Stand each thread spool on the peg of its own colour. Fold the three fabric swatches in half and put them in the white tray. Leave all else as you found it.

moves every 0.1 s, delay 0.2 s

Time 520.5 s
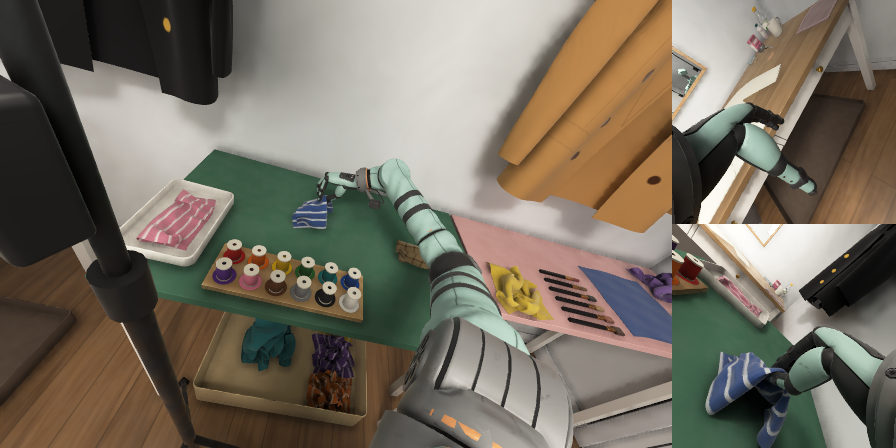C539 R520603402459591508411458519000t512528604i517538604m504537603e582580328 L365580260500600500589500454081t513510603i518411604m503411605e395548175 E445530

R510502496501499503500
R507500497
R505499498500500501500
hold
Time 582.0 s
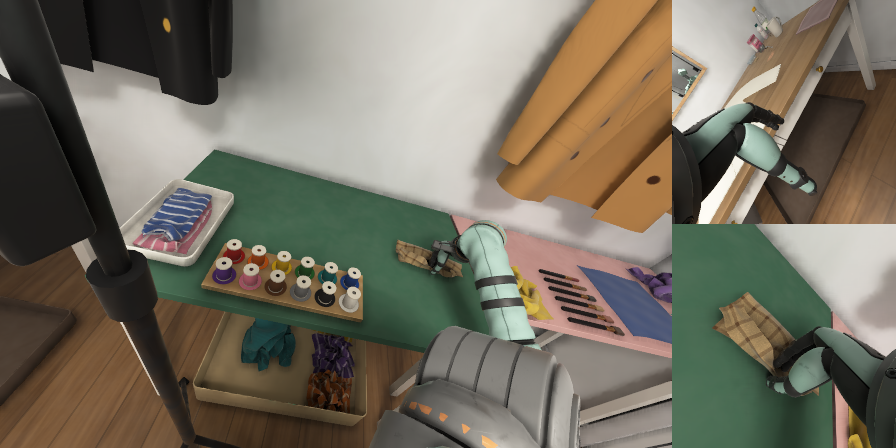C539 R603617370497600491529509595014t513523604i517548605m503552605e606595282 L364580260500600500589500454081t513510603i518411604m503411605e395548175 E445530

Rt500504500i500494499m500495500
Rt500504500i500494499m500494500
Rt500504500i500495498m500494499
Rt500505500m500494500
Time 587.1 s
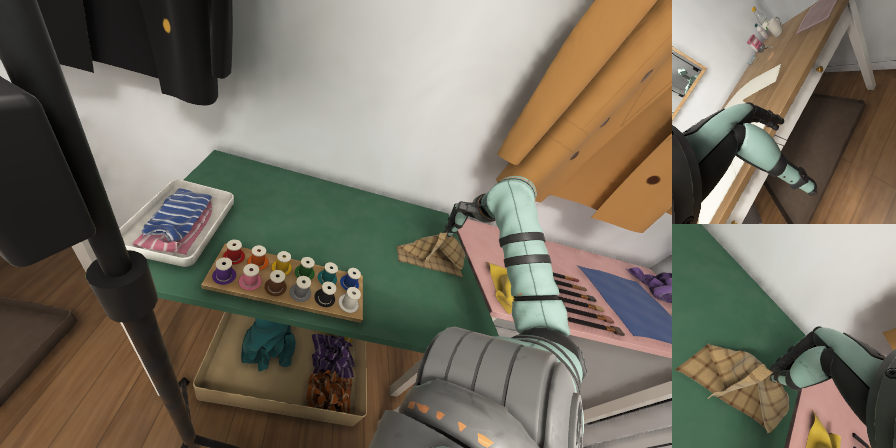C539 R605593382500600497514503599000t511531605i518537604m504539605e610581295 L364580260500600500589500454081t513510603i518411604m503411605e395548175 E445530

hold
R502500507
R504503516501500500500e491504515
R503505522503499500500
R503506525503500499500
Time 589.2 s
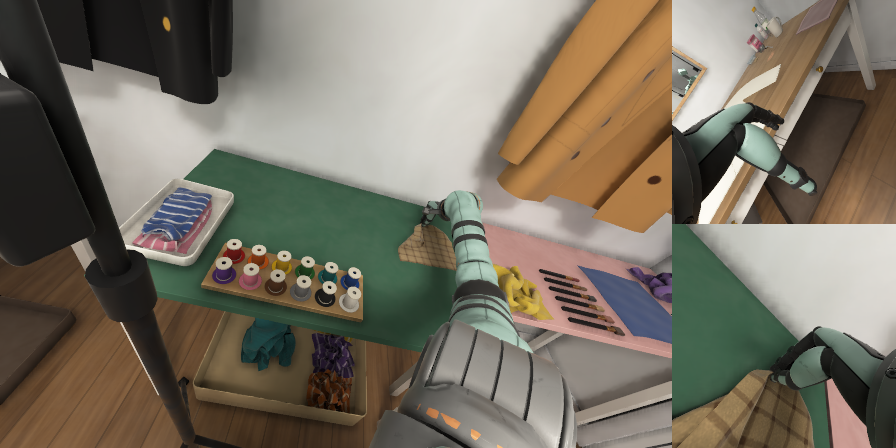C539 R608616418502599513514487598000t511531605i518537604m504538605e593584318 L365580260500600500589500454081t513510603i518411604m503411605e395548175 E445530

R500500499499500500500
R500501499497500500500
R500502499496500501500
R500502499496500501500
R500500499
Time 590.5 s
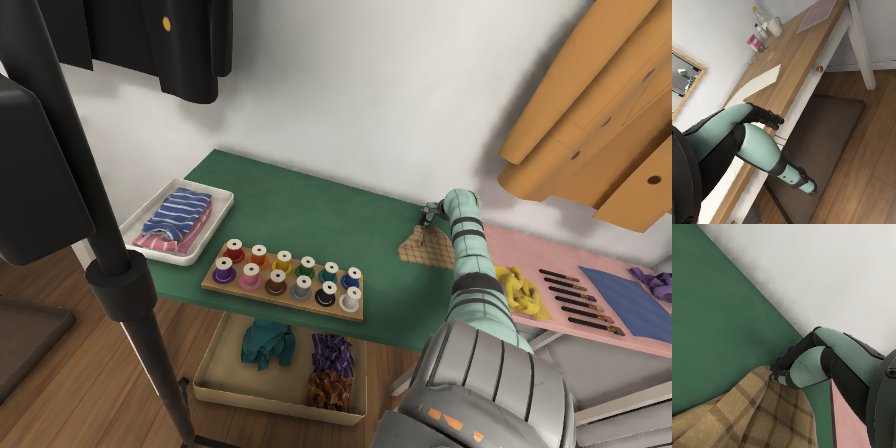C539 R608618418501600507514493599000t511531605i518537604m504539605e591582320 L365580260500600500589500454081t513510603i518411604m503411605e395548175 E445530

hold
R500500499499500500500
hold
hold
Rt505527487i497485491m501492495
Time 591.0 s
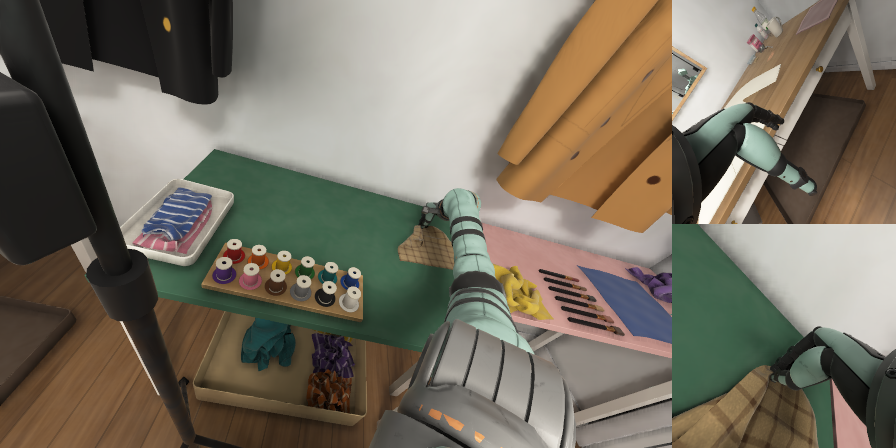C539 R608618419501600507514493599000t511531605i518537604m504538605e591581321 L365580260500600500589500454081t513510603i518411604m503411605e395548175 E445530

R501500500t504519492i499493496m500499498
Rt502501498i500509501m500510500
R500499501t502489500i500517502m500519501
R500499502t502486500i500519501m501516500
R501499502t502484500i499518500m500514500
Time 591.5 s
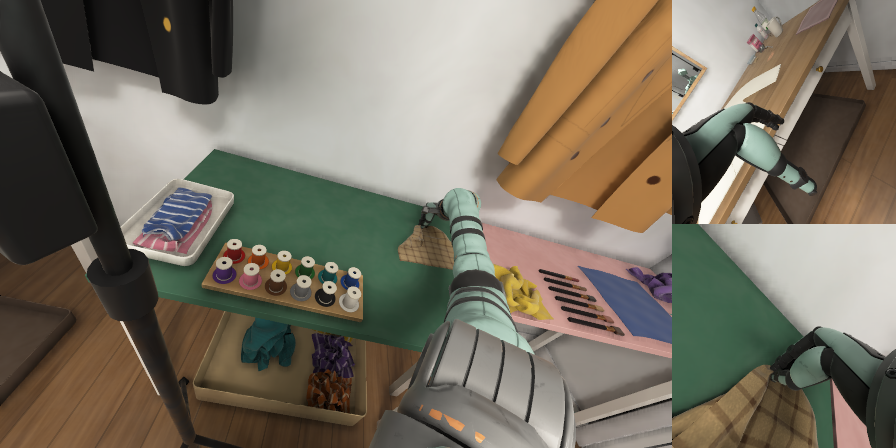C539 R608619419501600506514494599000t511532604i518541604m503543604e591581322 L365580260500600500589500454081t513510603i518411604m503411605e395548175 E445530

R501498501t502486501i499510500m500507500
R500498500t501487501i500504500
R500499500
R501499501t501493501
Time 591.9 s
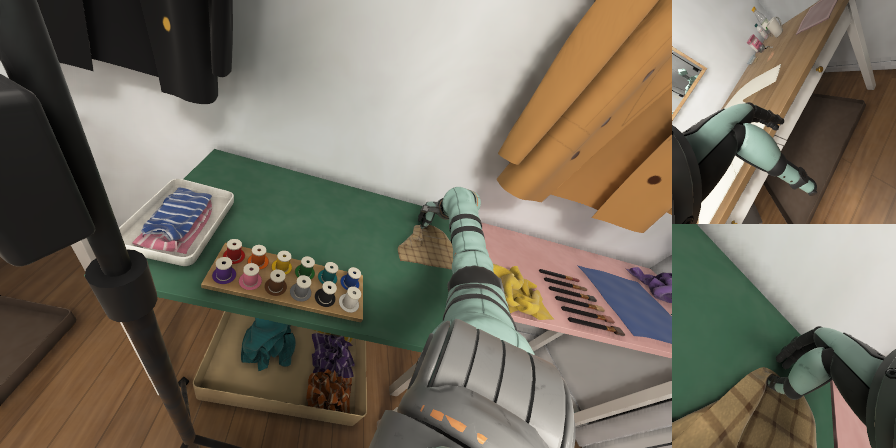C539 R608618420501600506514494599028t513519603i517560605m503559605e590580323 L365580260500600500589500454081t513510603i518411604m503411605e395548175 E445530

R501499501
R500500501
R500500501t500497501
Rt500499501
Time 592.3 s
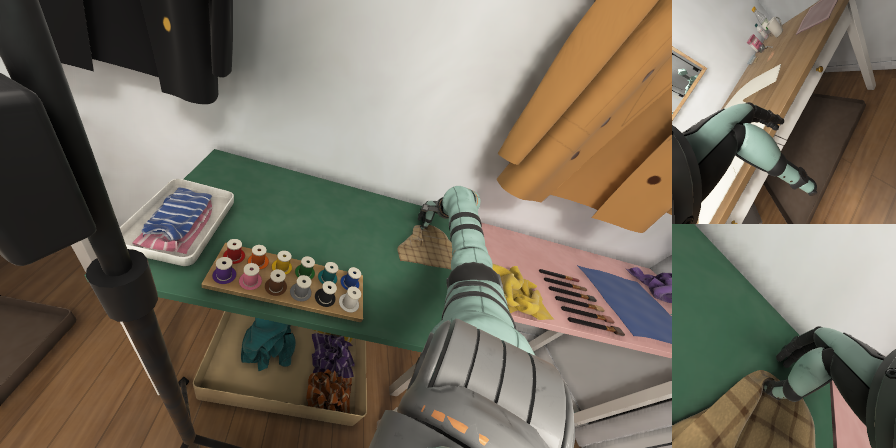C539 R609618421501600506514494599032t513515604i518560605m503560605e589579324 L365580260500600500589500454081t513510603i518411604m503411605e395548175 E445530

Rt500501501
Rt501502500
Rt501503500
Rt501504500
hold
R500498499t501505500
Rt501506499
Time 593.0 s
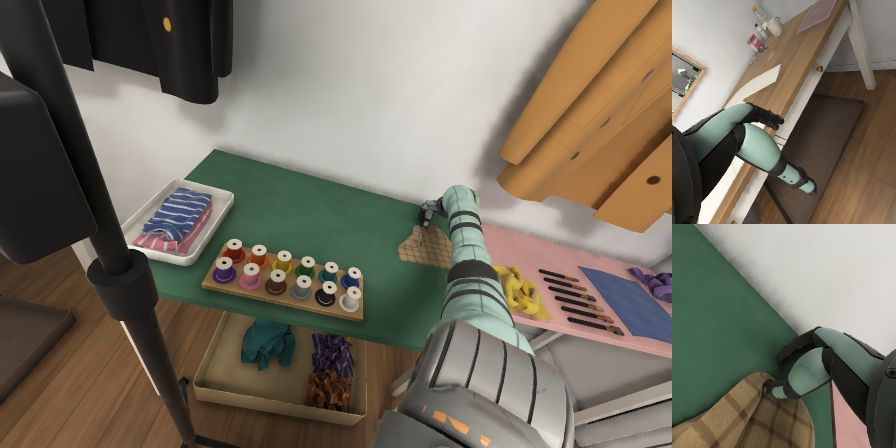C539 R609618422501600506514494599033t513514605i518560605m503560605e589578325 L365580260500600500589500454081t513510603i518411604m503411605e395548175 E445530

R501497499t500505499
R501492497
R500487497t499501500
R500483496t499499500
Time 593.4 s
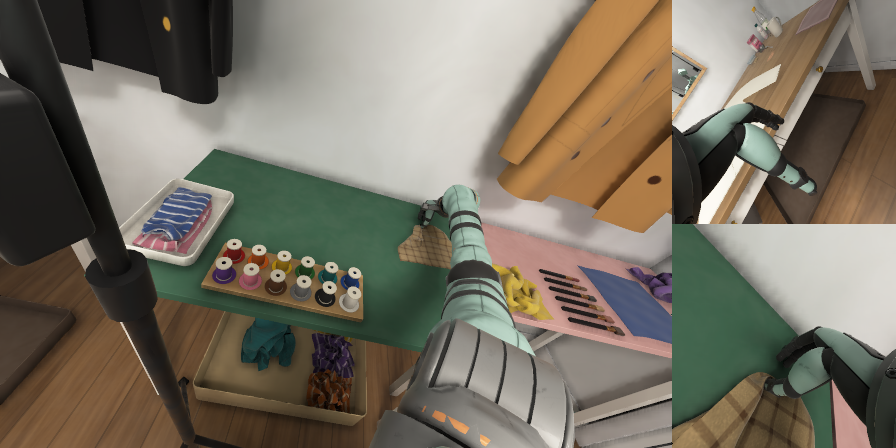C539 R609618421501600506514494599029t513519605i518560605m503560605e589578324 L365580260500600500589500454081t513510603i518411604m503411605e395548175 E445530

R500481493501499500500
R497480488500496500500t500499500
R496480483499493500500
R494484477499491500500
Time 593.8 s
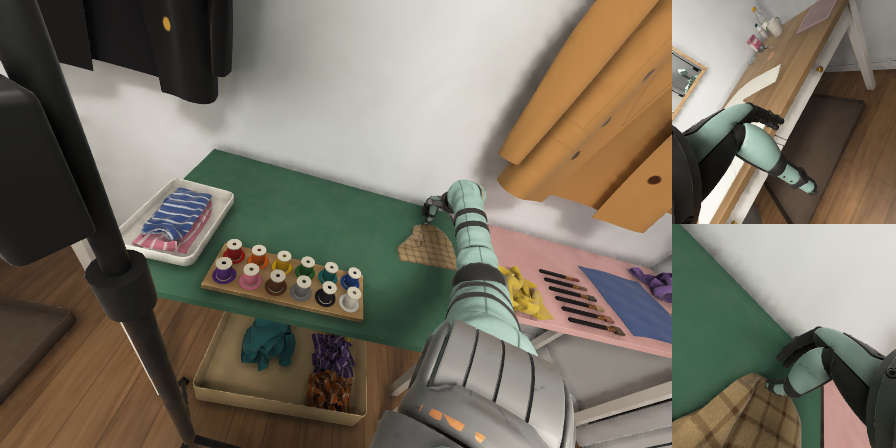C539 R608611419501600507512493599028t513519604i518560605m503560605e593578321 L365580260500600500589500454081t513510603i518411604m503411605e395548175 E445530

R492489474499490500500
R492492473498490501500
R493493474498490501500
R493494477499491500500
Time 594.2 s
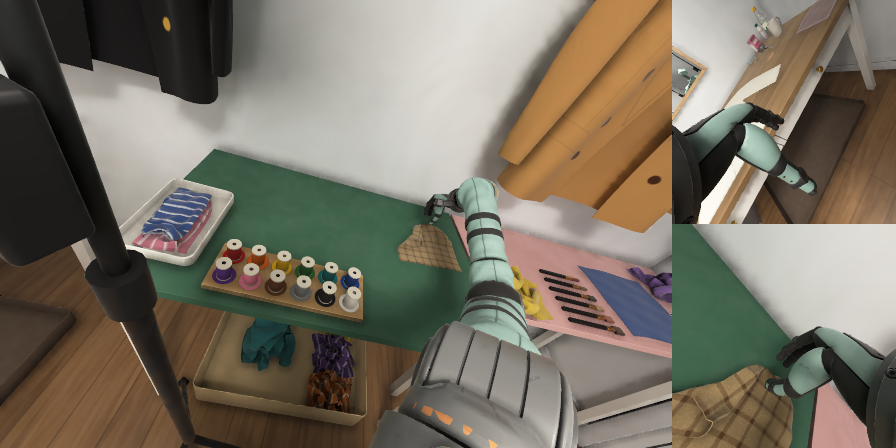C539 R605605409501600506499494600028t513519604i518560605m503560605e599582313 L365580260500600500589500454081t513510603i518411604m503411605e395548175 E445530

R494495481499493500500
R495495484499494501500
R497496487499495501500
R498497491
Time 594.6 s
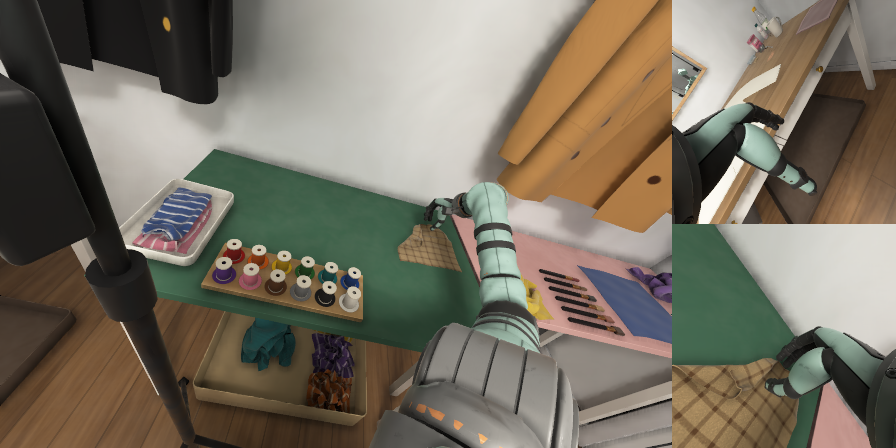C539 R602603400500600504487496599028t513519604i518560605m503560605e602584306 L365580260500600500589500454081t513510603i518411604m503411605e395548175 E445530

R499497494500498500500
R499497497
hold
hold
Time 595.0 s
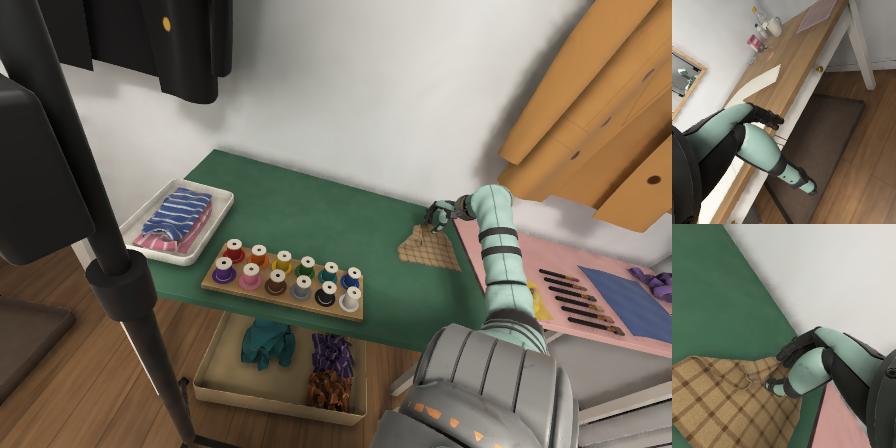C539 R601603397500600504482496598028t513519604i518560605m503560605e603585305 L365580260500600500589500454081t513510603i518411604m503411605e395548175 E445530

R500500499501496500500t500496500i500503500m500503500
R500501498501491499500i500504500m500504500
R499501498502488498500
R499501499503487498500
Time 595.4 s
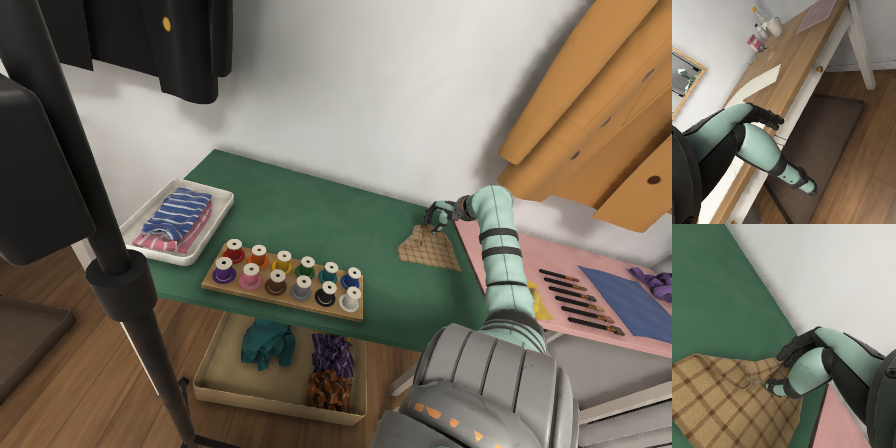C539 R601603397500600504478496597031t513518604i518561605m503561605e603585305 L365580260500600500589500454081t513510603i518411604m503411605e395548175 E445530

R499503498503486498500
R499503498503484498500
R500504498503484498500e494503505
R499504498503484498500e493504506
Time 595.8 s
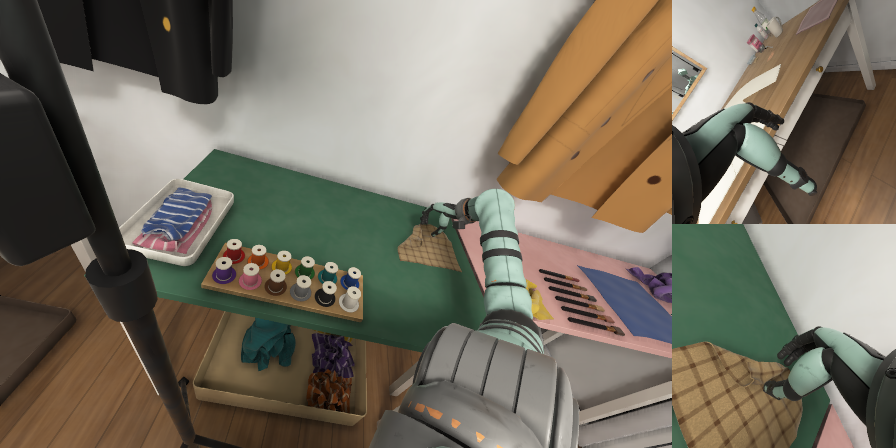C539 R601605397502600509455493589036t512515604i518564605m503564605e602585305 L365580260500600500589500454081t513510603i518411604m503411605e395548175 E445530

R499505498503483498500
R499505498504482497500
R499505498504483497500
R499506498503483498500
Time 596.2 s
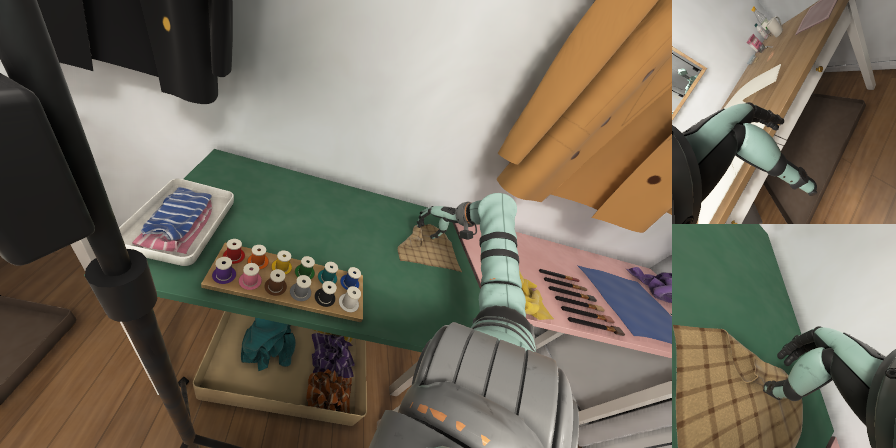C539 R600608397502599515433490573036t512515604i518564605m503564605e600586307 L365580260500600500589500454081t513510603i518411604m503411605e395548175 E445530

R499506499503484498500
R500505499503485498500
R500505499503486498500
R500505499502486498500
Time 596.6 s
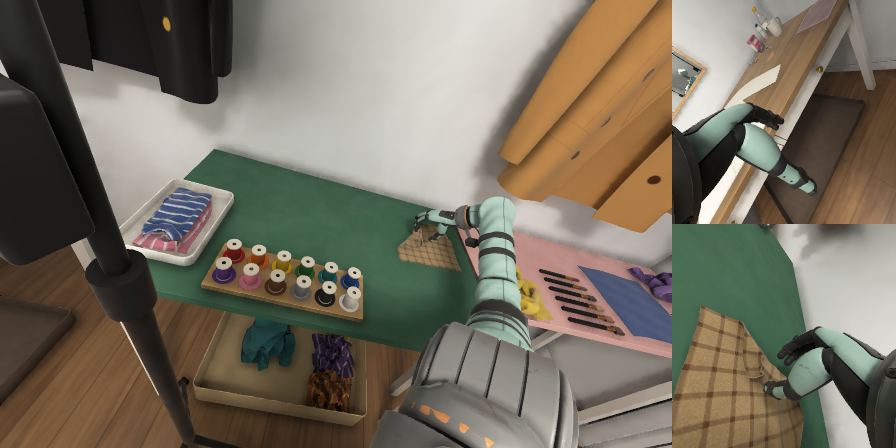C539 R600611397502598520418490556036t512515604i518564605m503564605e599586310 L365580260500600500589500454081t513510603i518411604m503411605e395548175 E445530

R500505499502487498500
R500505499502490498500
R500504499501495499500
R500503499
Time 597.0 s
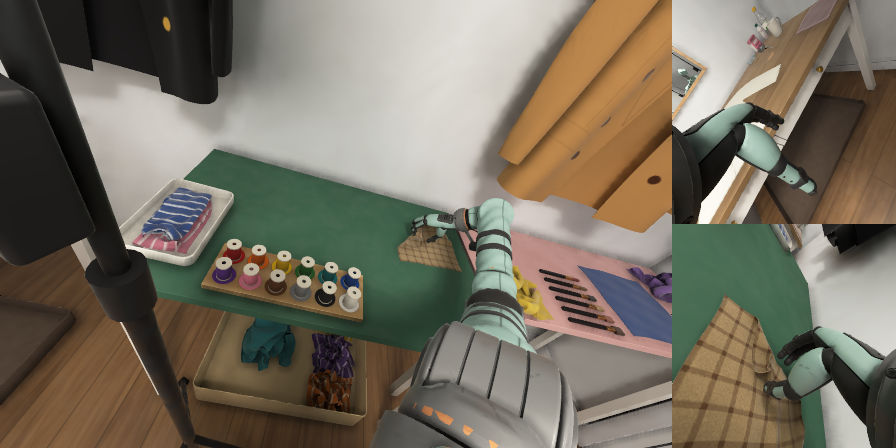C539 R600615397500597524407491537036t512515604i518564605m503564605e597583314 L365580260500600500589500454081t513510603i518411604m503411605e395548175 E445530

R500503499
R500502499
R500501499
R501501499
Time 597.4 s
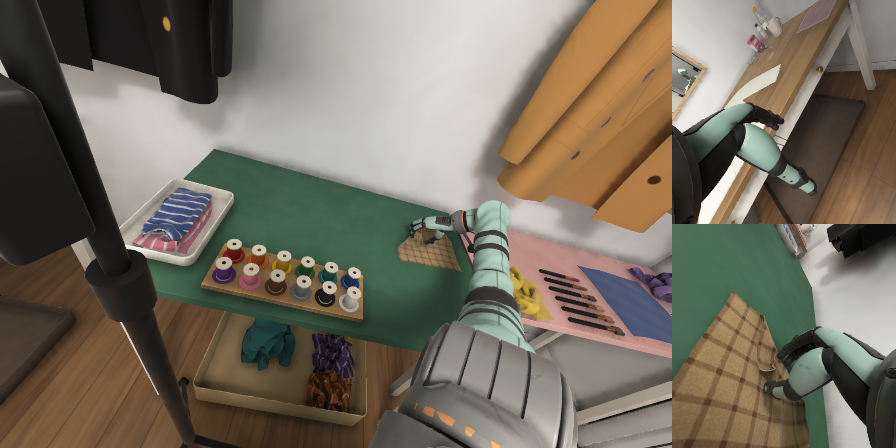C539 R600617397500597524407491536036t512515604i518564605m503564605e596583315 L365580260500600500589500454081t513510603i518411604m503411605e395548175 E445530

hold
R500498499
hold
hold
Rt500503500i500498500m500498500
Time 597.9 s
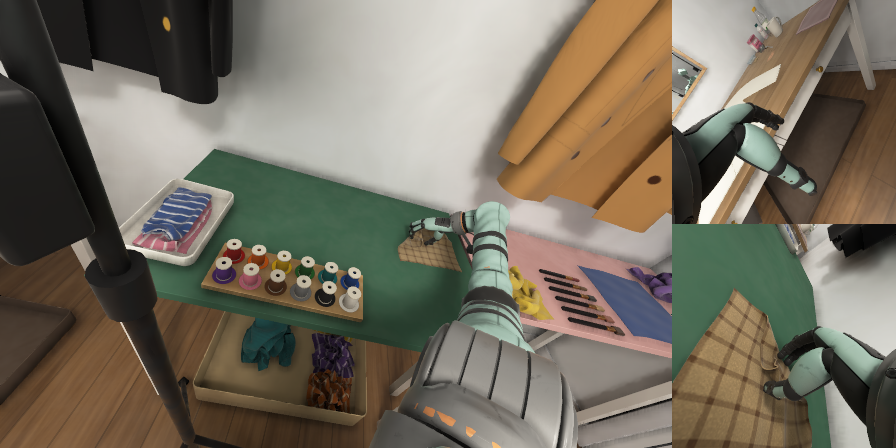C539 R600618397500597524407491536036t512515604i518564605m503564605e596584315 L365580260500600500589500454081t513510603i518411604m503411605e395548175 E445530

Rt500506500i500495500m500495500
hold
Ri500496500m500495500
Rt500504500i500496500m500495500
Ri500496500m500495500
Rt500504500i500496500m500495500
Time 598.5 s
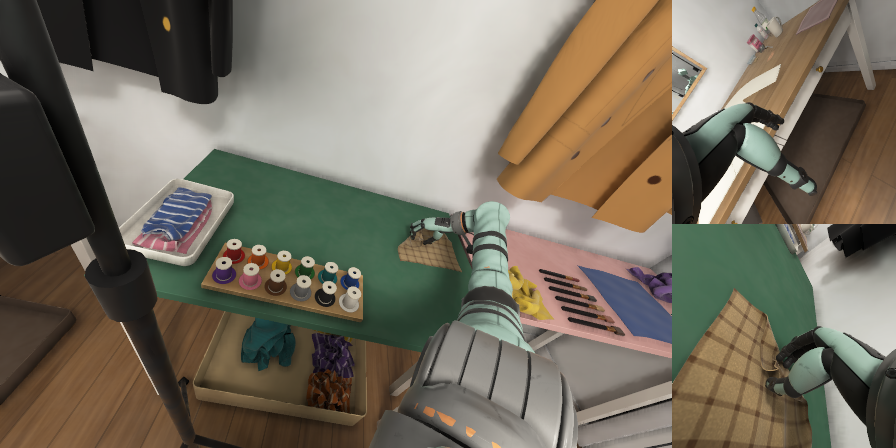C539 R600618397500597524407491536024t513521604i518558605m503558605e596584315 L365580260500600500589500454081t513510603i518411604m503411605e395548175 E445530

Rt500504500i500496500m500495500
Ri500496500m500495500
Rt500504500i500496500m500495500
Rt500504500i500495500m500495500
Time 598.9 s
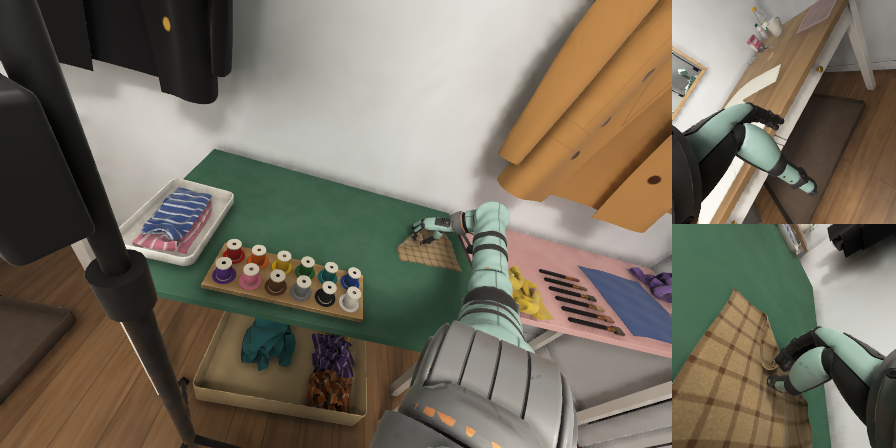C539 R600618397500597524407491536016t513525604i518554605m503552605e596584315 L365580260500600500589500454081t513510603i518411604m503411605e395548175 E445530

Rt500504500i500495500m500495500
Rt500504500i500495500m500495500
Rt500504500i500495500m500495500
Rt500504500i500495500m500495500
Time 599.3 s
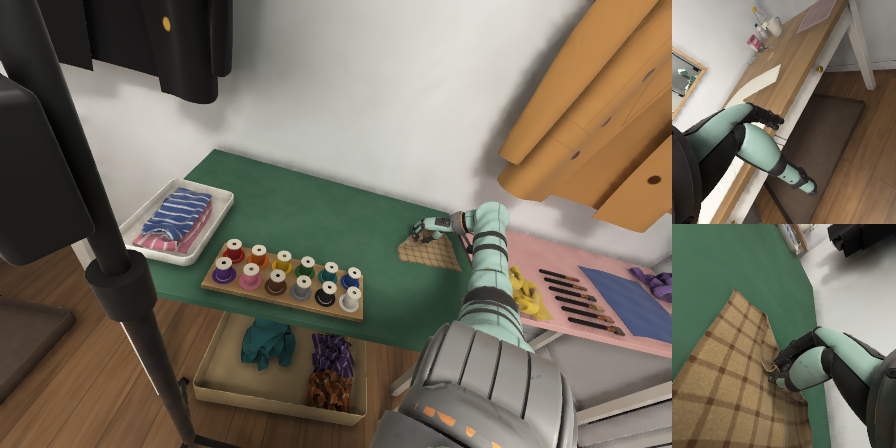C539 R600618397500597524407491536006t513529604i518549605m503547605e596584315 L365580260500600500589500454081t513510603i518411604m503411605e395548175 E445530

Rt500505500i500495500m500494500
Rt500506500i500494499m500494500
Rt500507499i499493498
Rt501510497i499493498m501496498
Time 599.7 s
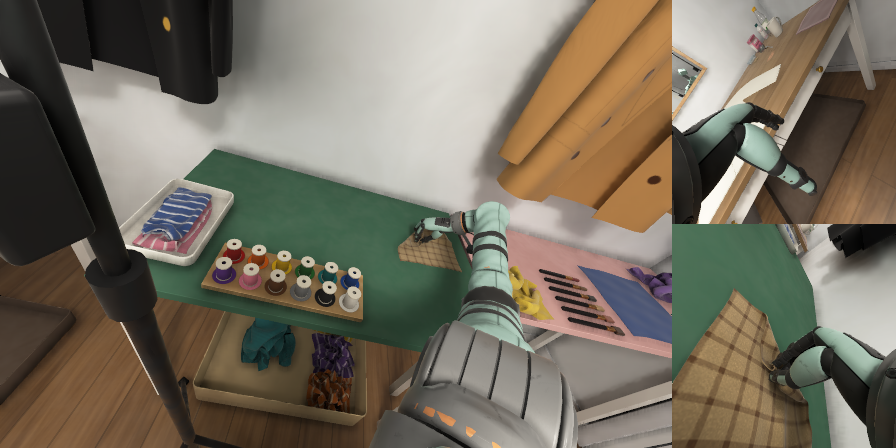C539 R600618397500597524407491536000t513530606i519545606m503541607e596584315 L365580260500600500589500454081t513510603i518411604m503411605e395548175 E445530

Rt502521492i498486494m501492495
Rt503530486i497480491m502489493
Rt504532485i496479490m502488493
Rt503533484
R500498498
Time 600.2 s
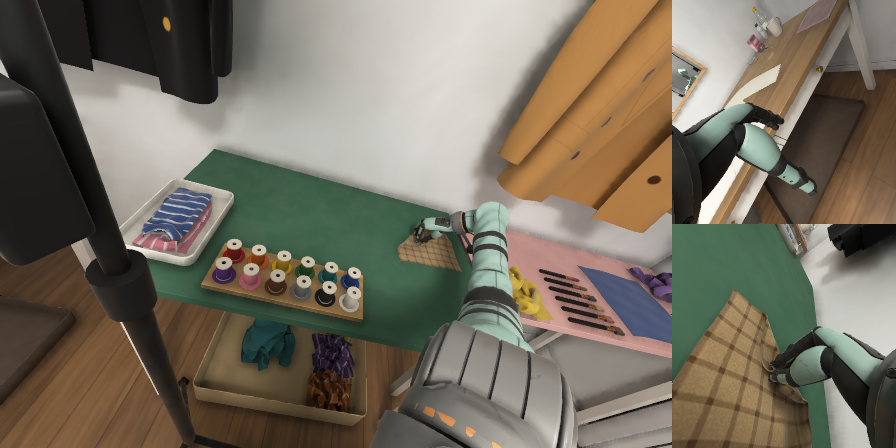C539 R600618397500597524407491536000t513530606i520543606m502541606e596584315 L365580260500600500589500454081t513510603i518411604m503411605e395548175 E445530

hold
Ri496479489
R499498499
hold
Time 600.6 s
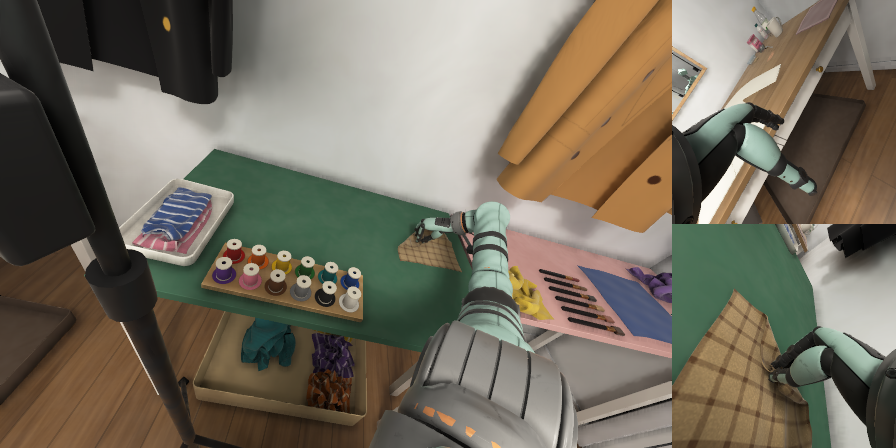C539 R600618397500597524407491536000t513530606i519543606m503541606e596584314 L365580260500600500589500454081t513510603i518411604m503411605e395548175 E445530

hold
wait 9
R500496499500503500500
R499493500499507501500
R498491501499510501500
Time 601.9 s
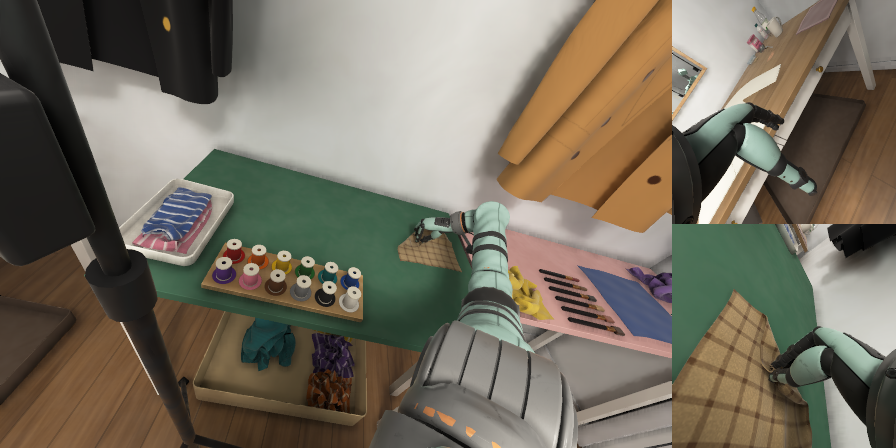C539 R600618397500597524407491536000t513530606i519543606m503541607e596584314 L365580260500600500589500454081t513510603i518411604m503411605e395548175 E445530

R497490501499511501500
R496489503499512502500
R495488505498512502500
R493488506498513502500
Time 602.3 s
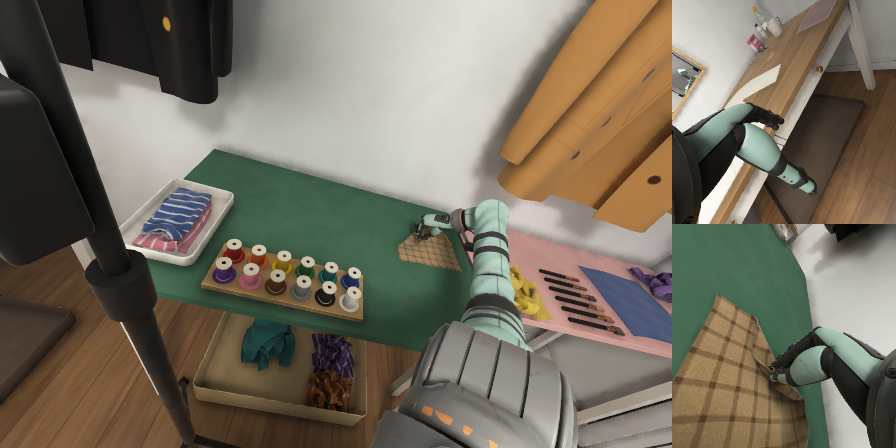C539 R599615398502598522413491548000t512530606i519543606m503541607e597585312 L365580260500600500589500454081t513510603i518411604m503411605e395548175 E445530

R491489507499514502500
R490491509499514502500e495504503
R489493511498514502500
R488495511498515502500
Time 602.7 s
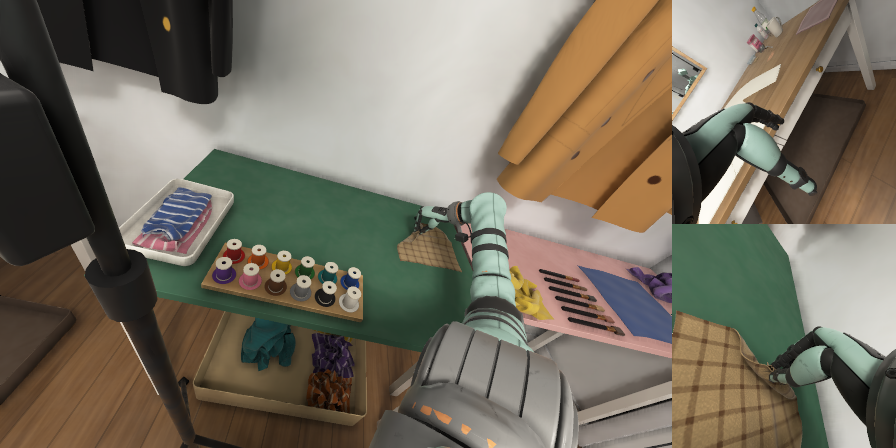C539 R595610401503598518427490567000t512530606i519543606m503541607e597586311 L365580260500600500589500454081t513510603i518411604m503411605e395548175 E445530

R488497511498515502500i497480490
R488500511498515502500
R489501511499515502500
R490503510499514502500
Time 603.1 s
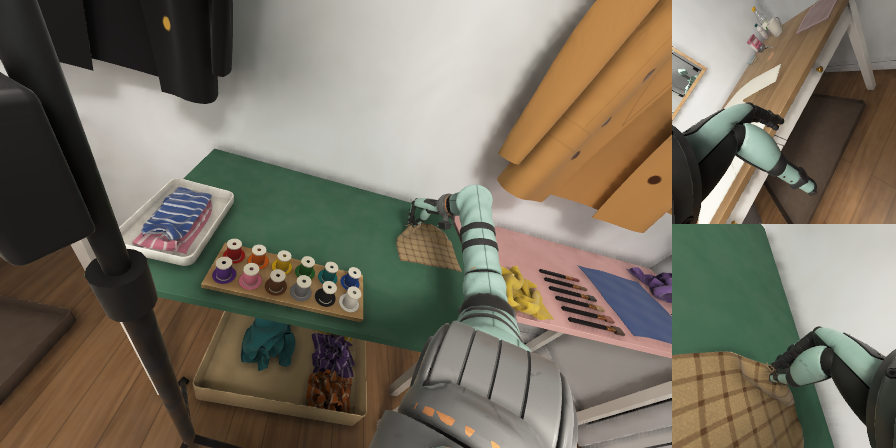C539 R590609407504599513444491582000t512530606i518543606m503541607e595587314 L365580260500600500589500454081t513510603i518411604m503411605e395547175 E445530

R491505508498513502500
R492507507498513501500
R493507506498513501500
R495506505499512502500
